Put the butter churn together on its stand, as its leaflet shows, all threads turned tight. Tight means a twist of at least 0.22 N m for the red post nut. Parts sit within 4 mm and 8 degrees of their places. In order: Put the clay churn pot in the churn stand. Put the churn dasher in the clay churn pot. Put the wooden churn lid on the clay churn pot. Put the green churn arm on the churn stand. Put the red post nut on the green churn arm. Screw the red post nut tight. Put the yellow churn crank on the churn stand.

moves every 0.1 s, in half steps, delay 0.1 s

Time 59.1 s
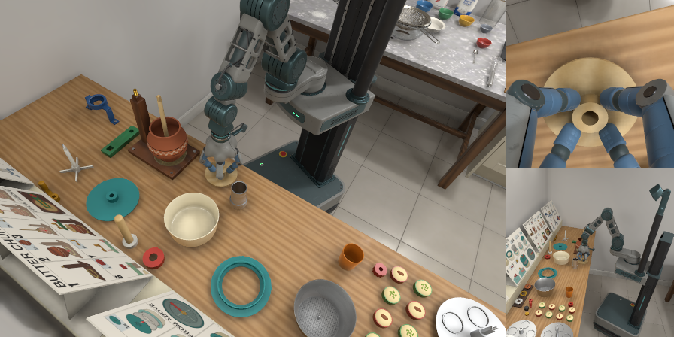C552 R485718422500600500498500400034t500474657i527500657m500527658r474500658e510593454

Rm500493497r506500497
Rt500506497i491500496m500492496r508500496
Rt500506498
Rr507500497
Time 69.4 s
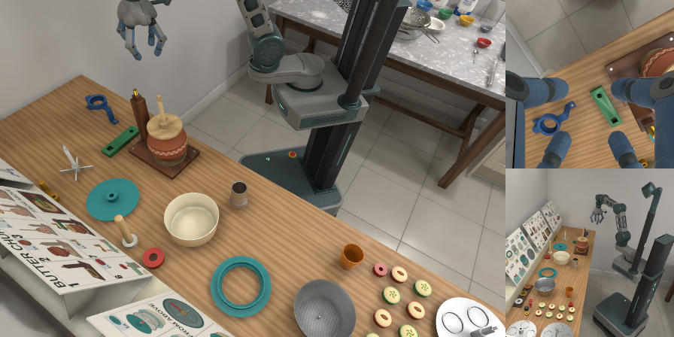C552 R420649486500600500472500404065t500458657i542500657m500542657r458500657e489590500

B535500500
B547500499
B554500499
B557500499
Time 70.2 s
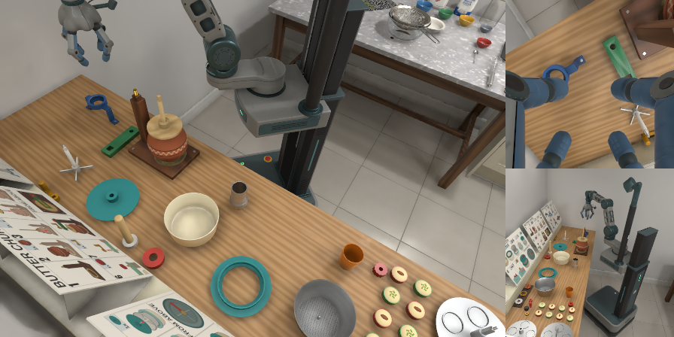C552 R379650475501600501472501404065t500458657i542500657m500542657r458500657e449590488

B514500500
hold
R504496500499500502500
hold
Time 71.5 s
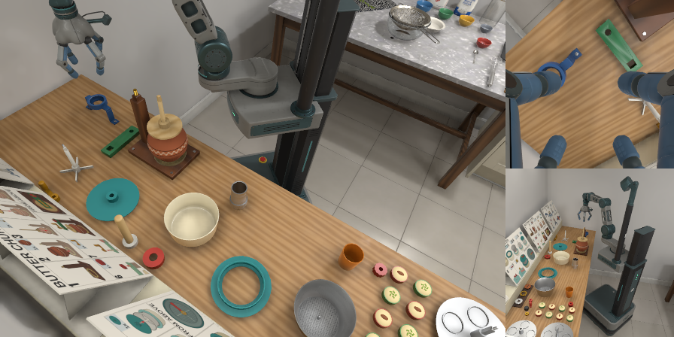C552 R378660470500600500446500416082t500449657i551500657m500550657r449500657e448589484

R517576470500572500500
R516584472499572502500
R515600474499562502500
R514612476500552500500
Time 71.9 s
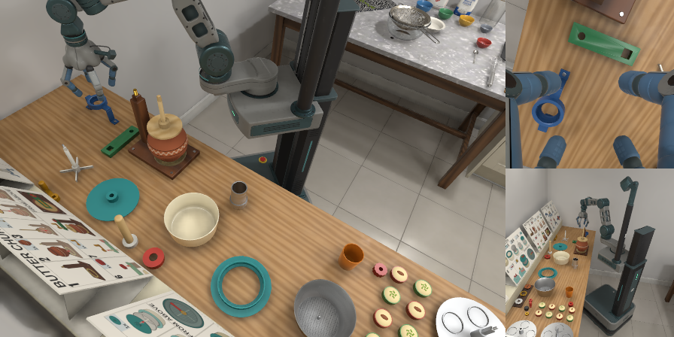C552 R382678463500600500411500454083t500449657i552500657m500551657r449500657e447590479

R511616481500536500500
R506610487499520502500
R504594495499508502500
R501574498
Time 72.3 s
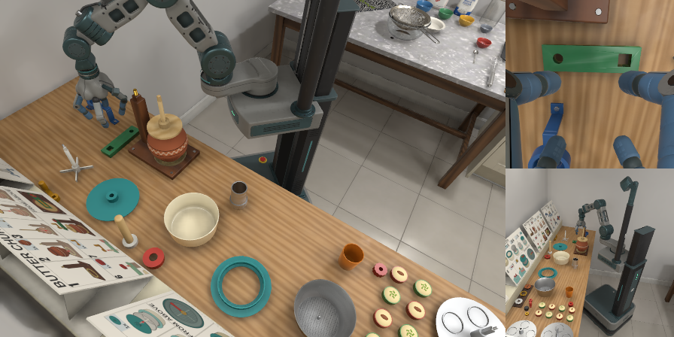C552 R384702460500600500403500476083t500449657i552500657m500551657r449500657e440596474

R500552500
R500532500
R502514501
R500504500
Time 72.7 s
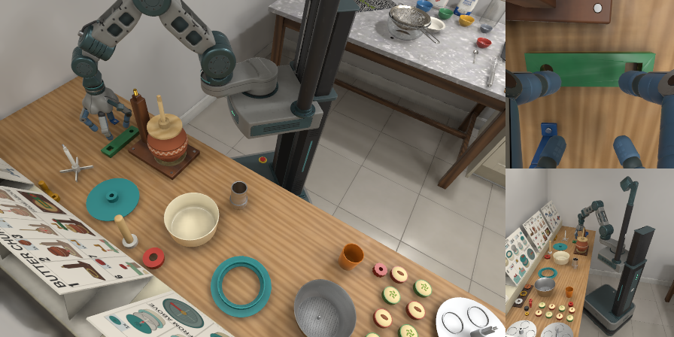C552 R384712460500600500403500476083t500449657i552500657m500551657r449500657e436599473

hold
hold
R500512500
R499524502
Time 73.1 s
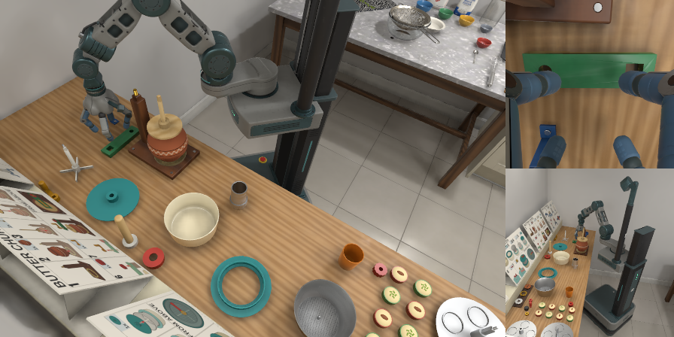C552 R384713460500600500403500476083t500449657i552500657m500551657r449500657e435599473

R499530502
R499530502
R500524500
R498516499
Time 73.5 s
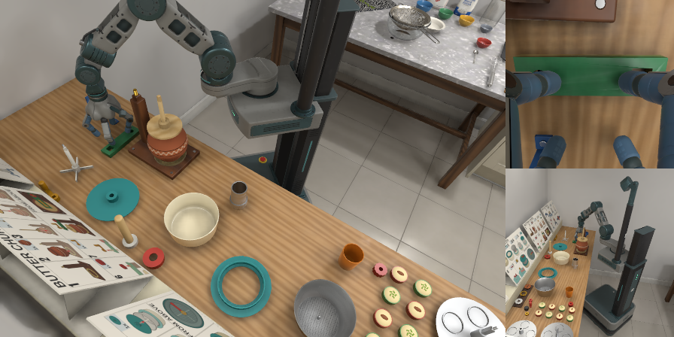C552 R384719460500600500403500476083t500449657i552500657m500551657r449500657e432602473

R498508499
R498506499
R490506497
R483506494
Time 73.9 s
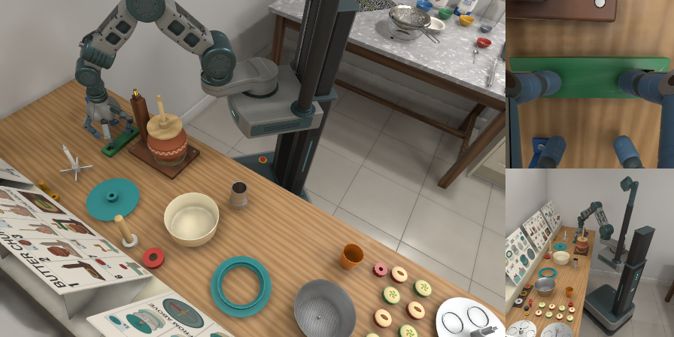C552 R383720460501600500403501475084t500448657i551500657m500551657r449500657e431603473

R469506490i500500501
R457506488
R451506487
R453504486t500503500i496500500m500497500r503500500
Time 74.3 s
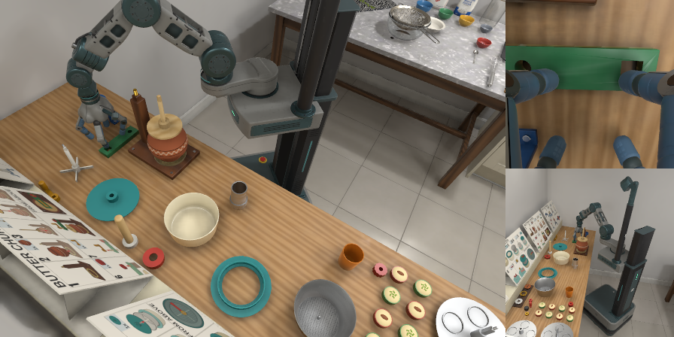C552 R376720457502600500403502475086t500446657i552500658m500551657r449500657e427608471

R463504489t500507499i491500498m500491499r509500499
R472504493t500510499i486500497m500486498r514500498
R482504496i489500498m500489498r511500498
R488502497t500504500i496500500m500497500r503500500
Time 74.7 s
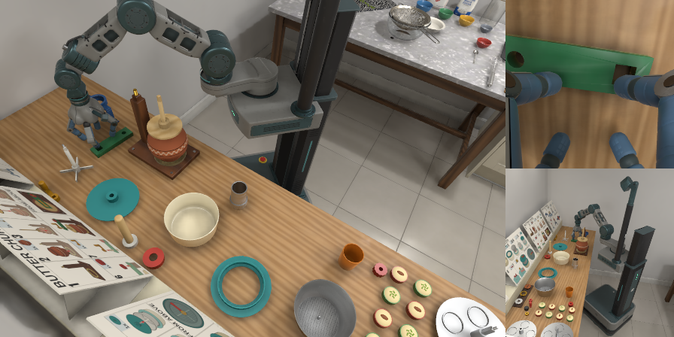C552 R370720456501600500403501476071t500451657i543500656m500542656r458500656e425611471

R495496497t500500501i502500501m500503501r497500501
R498486499t500497501i505500501m500506501r494500501
R507476495t500496501i509500501m500510501r490500501
R516472490t500496500i509500501m500510501r490500501
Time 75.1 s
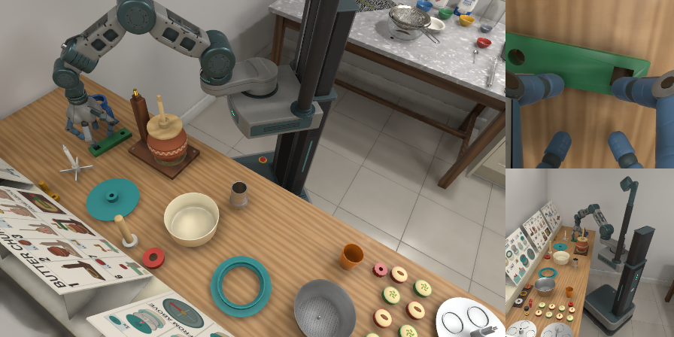C552 R370717455500600500403500476074t500451657i545500657m500544657r456500657e426609471

R526478484
R531486482
R528492484i501500500
R521496488
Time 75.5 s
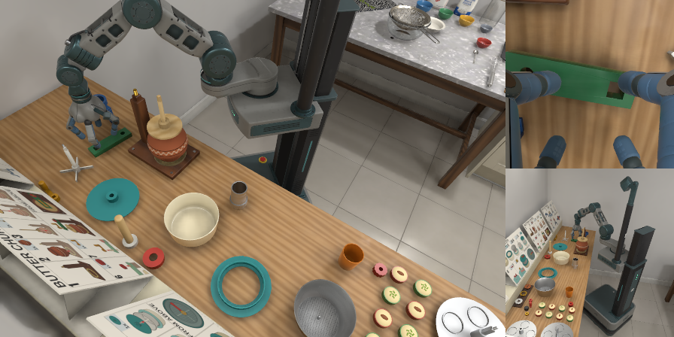C552 R375714452500600500403500476083t500448657i551500658m500551657r449500657e431605469

hold
R504500497
hold
hold
R500486500500502500500
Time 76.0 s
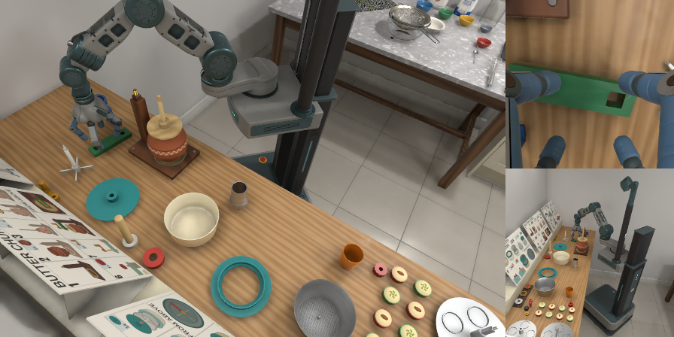C552 R377714451500600500403500476084t500448657i551500658m500551657r449500657e431604468

R501472503500504500500
R510470507500512500500
R520482510500520500500
R523518511500524500500
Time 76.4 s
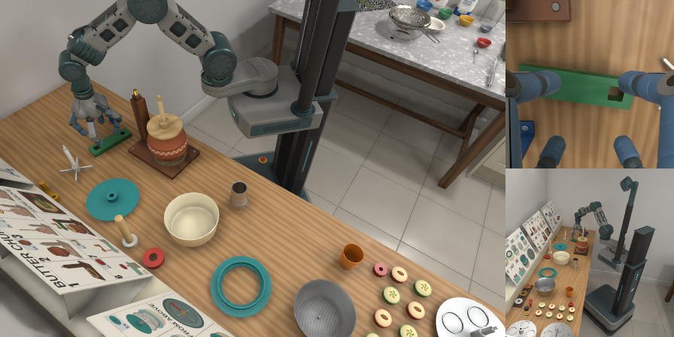C552 R379709452500600500401500484084t500448657i551500658m500551657r449500657e435601470

R521552512500524500500
R512566508501514498500
R505558503t500504500i497500500m500497500r503500500
R502540501i494500499m500494499r506500499
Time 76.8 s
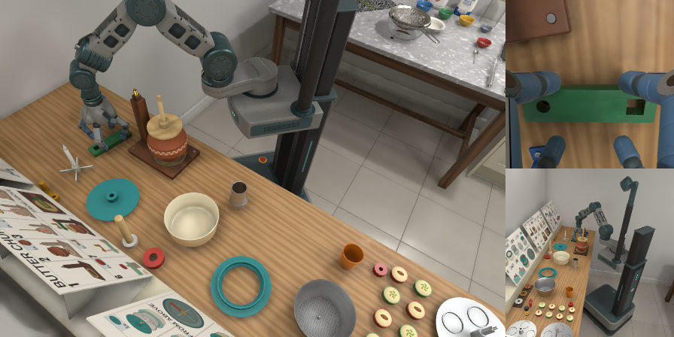C552 R382720453500600501400500495083t500449657i551500658m500551657r449500657e431605468

R500524500t500504500i495500500m500496500r504500500
R500512500t500504500m500496500r504500500
Rt500505499i493500499m500493499r507500499
Rt500504500i496500500m500496500r504500500
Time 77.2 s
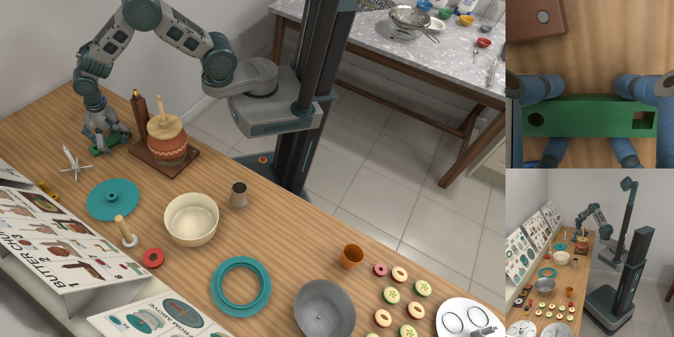C552 R382724453500600500400500495072t500455657i545500657m500545657r454500657e430607468

R500500500t500504500i495500500m500496500r504500500
Rt500504501i496500501m500497501r503500501
Rt500504500m500496500r504500500
Rt500501500i498500500m500498500r502500500
Rt500506498i489500497m500490497r510500497
Rt500511496i481500493m500482494r518500494
Rt500514496i478500492m500478493r521500493
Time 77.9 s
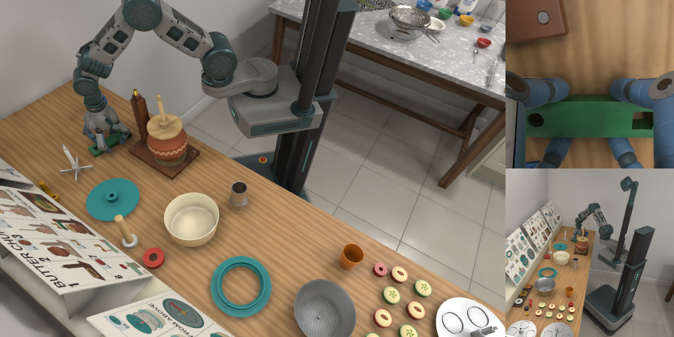C552 R382724453500600500400500495062t500460657i540500657m500541657r460500657e430607468

hold
hold
R500484500
R500464500t500511496
R500434500
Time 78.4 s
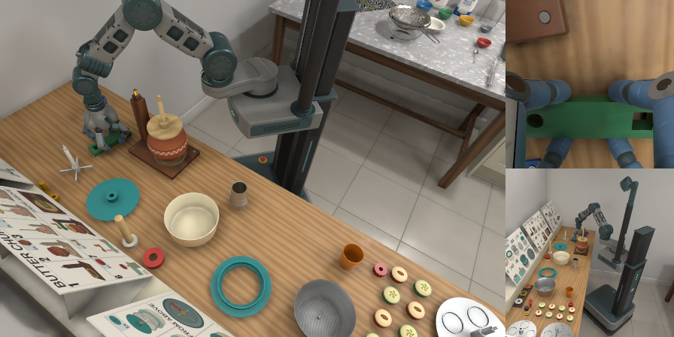C552 R382720453500600500400500495059t500461657i539500657m500540657r461500657e431605468

R500408500
R500386500
R500374500
R502370501500502500500
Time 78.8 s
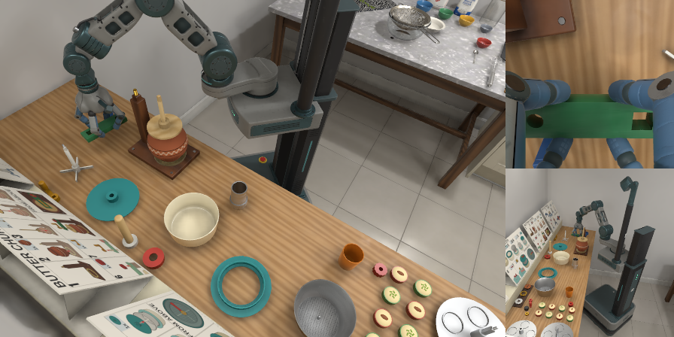C552 R382698453500600500400500495059t500461656i539500657m500540657r461500657e441595472

R504370500500504500500
R514370498501508498500
R524372496499514497500
R541378493499528497500
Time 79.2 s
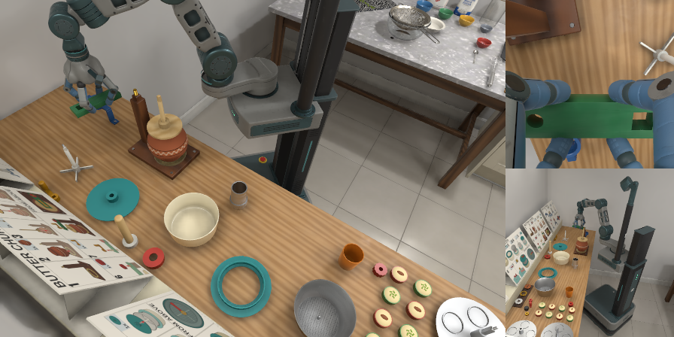C552 R385670453499600500400499501059t500461656i539500657m500540657r461500657e452589475

R555386491501544498500
R567406490501558498500
R571428490501570498500
R571452490501576498500e569490487
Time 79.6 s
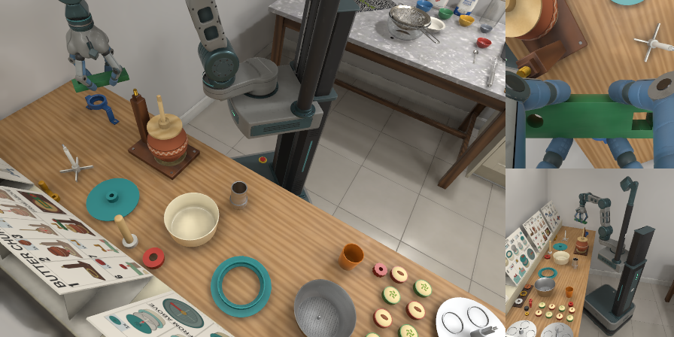C552 R398650451499600500408500540059t500461656i539500657m500540657r461500657e467585475

R570466489501576498500
R570474489501574498500
R571478492501574498500
R573486491500572500500
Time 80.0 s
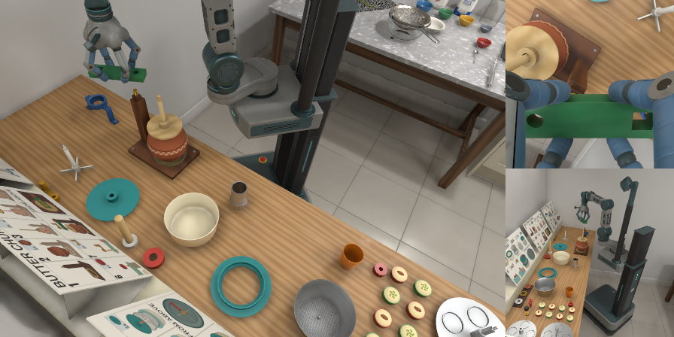C552 R413644450500600500444500583059t500461656i539500657m500540657r461500657e481584473

R574496489500564500500
R563516490501548498500
R546534493499532497500
R524536496
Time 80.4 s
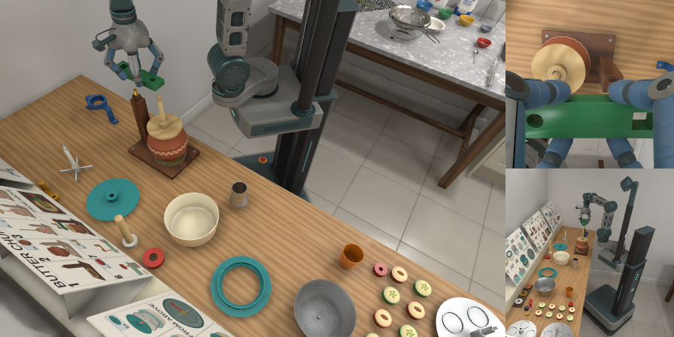C552 R426647448500600500478500597059t500461656i539500657m500540657r461500657e494584473

R509528500500504500500
R502516501
hold
hold
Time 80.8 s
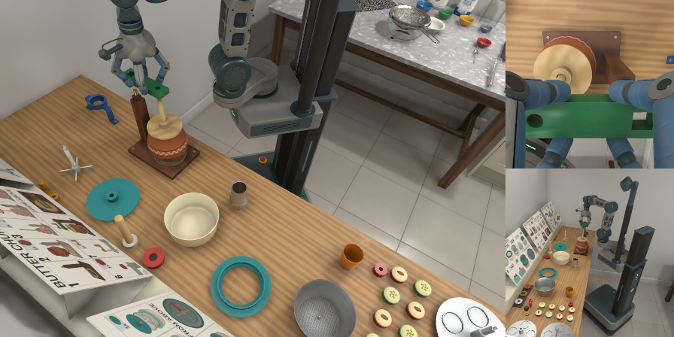C552 R427651447500600500480500598059t500461656i539500657m500540657r461500657e495584473

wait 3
R497500501
hold
hold
R500498500
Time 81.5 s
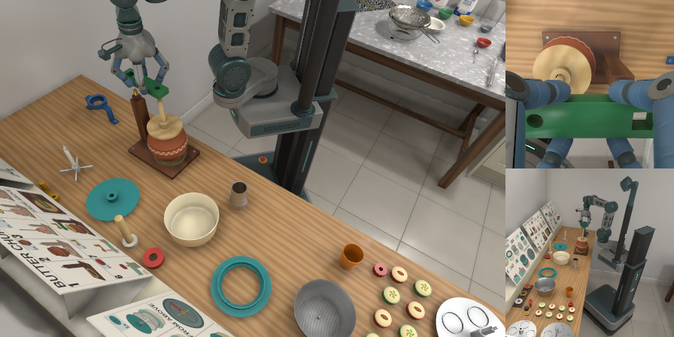C552 R427651447500600500479500598059t500461656i539500657m500540657r461500657e495584473

hold
R500500500
R499504502
R501508503
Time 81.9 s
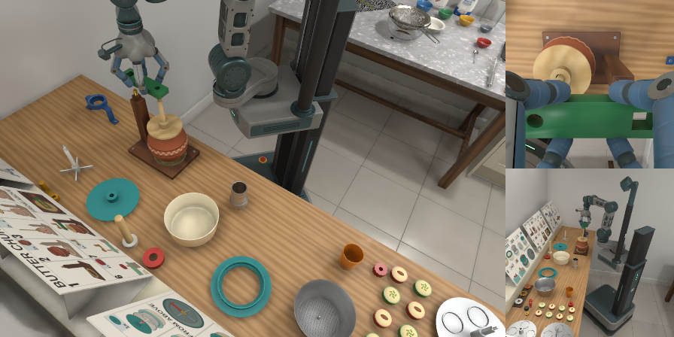C552 R427651448500600500479500598059t500461656i539500657m500540657r461500657e495584472

R501510503
R500510500
R500510500
R500510500
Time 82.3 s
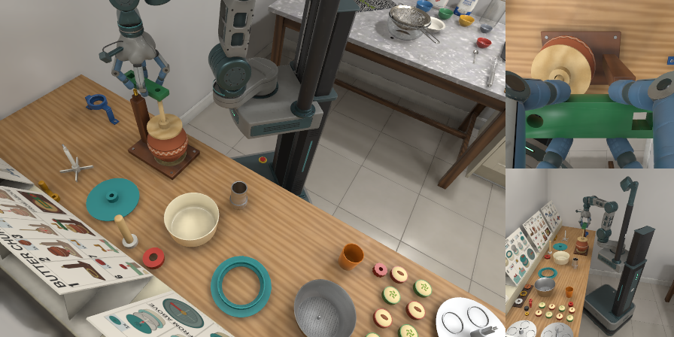C552 R427653448500600500479500598059t500461656i539500657m500540657r461500657e495584472

R500510500t500510498i480501493m500480493r520501493
R500510500
R500512500
R500512500
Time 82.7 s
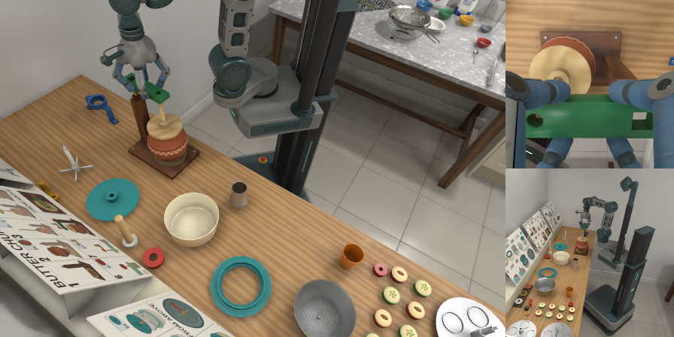C552 R427656448500600500480500598059t500461657i539500657m500539657r461500657e495584472

R500510500
R500510500
R499510502
R501512503
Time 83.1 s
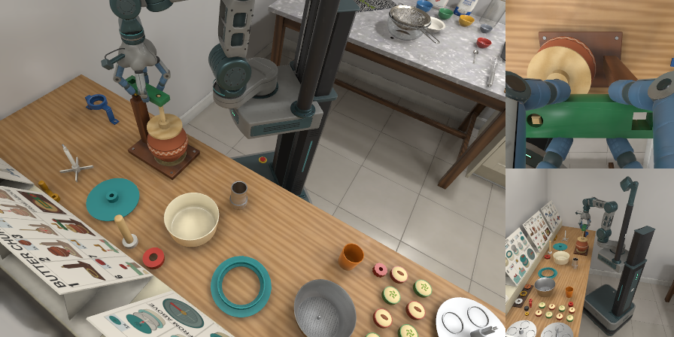C552 R427658448500600500479500598059t500461657i539500657m500539657r461500657e494584472

R502512501
R500510500
R498510499
R500510500
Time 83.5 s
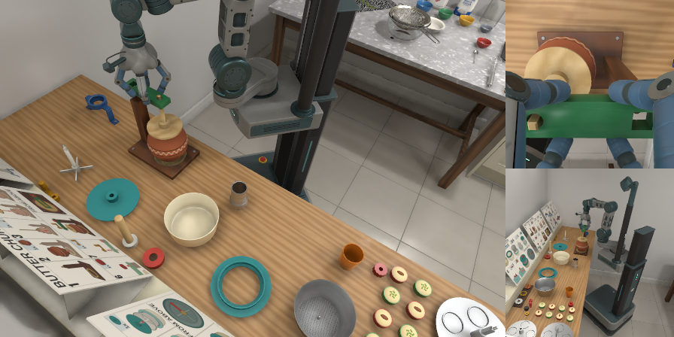C552 R427661448500600500479500598059t500461657i539500657m500539657r461500657e494584472

R500510500
R500510500
R500512500
R500512500
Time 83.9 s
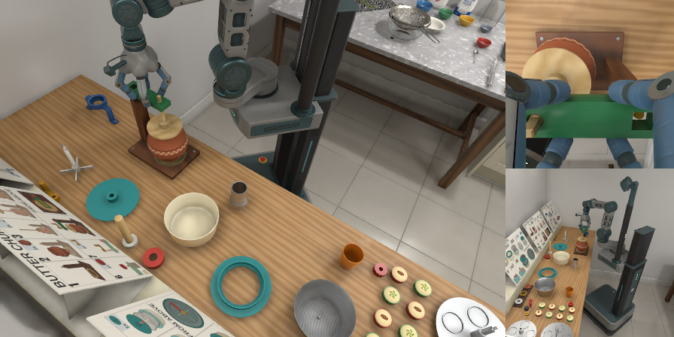C552 R427663448500600500479500598059t500461657i539500657m500539657r461500657e494584472

R500512500
R499510502
R499510502
R500510500
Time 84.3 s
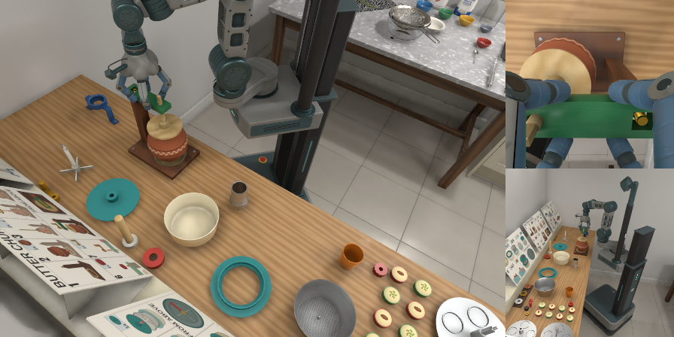C552 R427666448500600500479500598059t500461657i539500657m500539657r461500657e493584472

R500512500
R502512501
R500510500
R500510500
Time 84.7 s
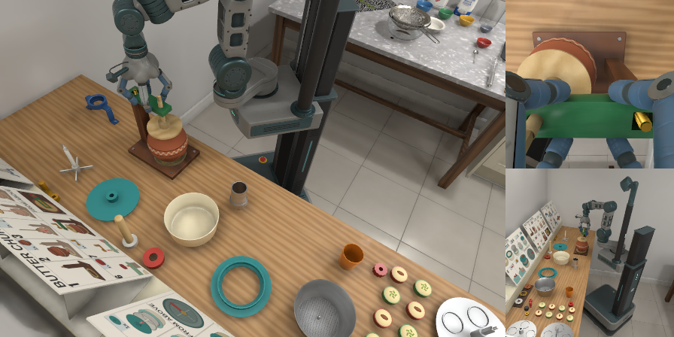C552 R427668448500600500479500598059t500461657i539500657m500539657r461500657e493584471

R500510500
R500510500
R500506500
hold
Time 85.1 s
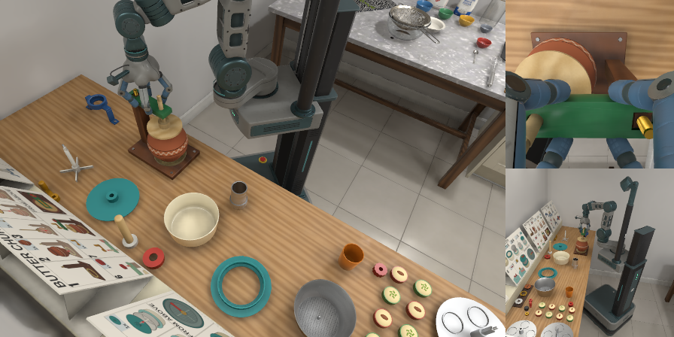C552 R427670448500600500480500598059t500461657i539500657m500539657r461500657e492584471

hold
Rt500505498i490501497m500490497r510501497
Rt500501500i499500500m500501500r499500500
Rt500498500i502500500m500502500r498500500
Rt500496500i504500500m500504500r496500500
Rt500493500i507500500m500506500r494500500
Rt500493500i508500500m500507500r493500500
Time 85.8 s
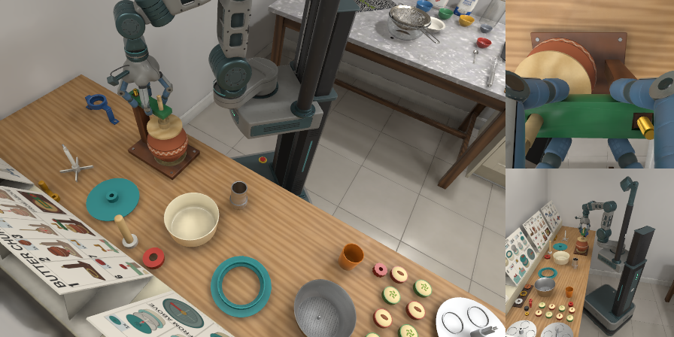C552 R427670448500600500479500598066t500457657i542500657m500543657r457500657e492584471

Rm500505501r495500501
Rt500498501i503500501m500502501r498500501
R500494500t500498501i502500501m500502501r498500501
R500480500r498500500
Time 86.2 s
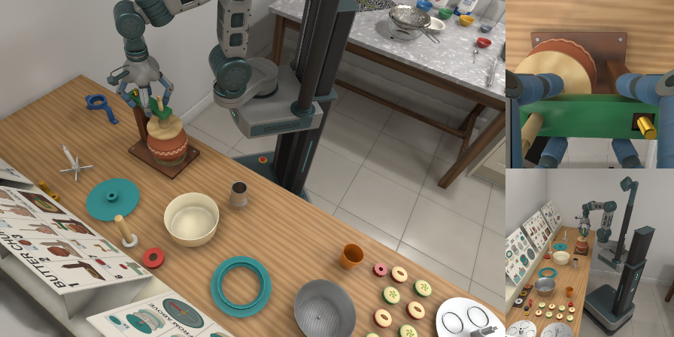C552 R427670448500600500479500598078t500452657i549500657m500548657r452500657e492584471

R500460500t500511500i488500500m500489500r511500500
R502438501t500504499i494500499m500494499r506500499
R500428500t500504500m500496500r504500500
R500430500t500505500i495500500m500494500r505500500
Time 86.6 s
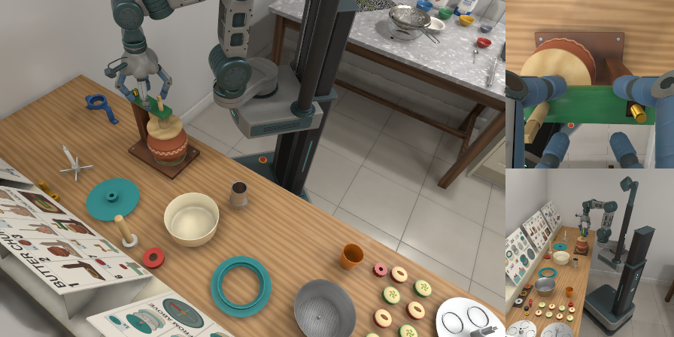C552 R427660448499600500479500598066t500457657i542500658m500542657r458500657e495584472

R499446502t500504500m500495500
R499462502t500505500r505500500
R500478500t500504499i494500499m500494499r506500499
Rt500510498i487500496m500486496r514500496
